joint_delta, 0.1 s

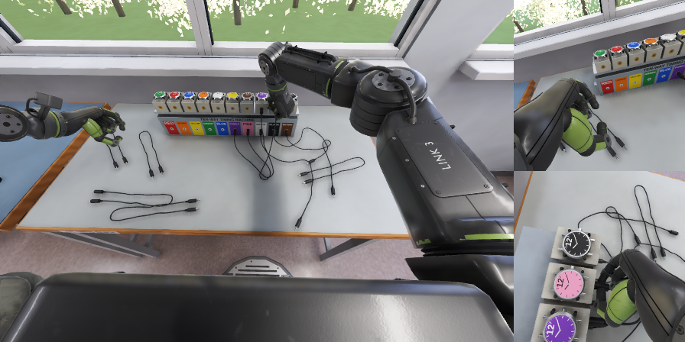R joints 95 1 -106 44 89 -84 157, 653 -53 141, 39 37 -84, -24 -84 -48, 0, tips 14 37 105, 18 58 107, 7 45 63, -10 43 56, -22 42 51. L joints 66 93 -68 107 94 -40 31, 463 413 191, 15 -41 -90, -98 -18 -8, 13, tips 17 -27 107, 18 -67 107, 6 -43 74, -10 -40 66, -21 -39 60. Torso joints 451. Base. Head 1 56. Camera 90 4 558, 57 1 -82, 2 -100 0

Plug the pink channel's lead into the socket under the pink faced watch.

R494481502454500501475501t508524483i506476482m500500500r500500500l501500501 L500497500497500499499501t499501500i499499500m500500500r500500500l500500500 B500500500
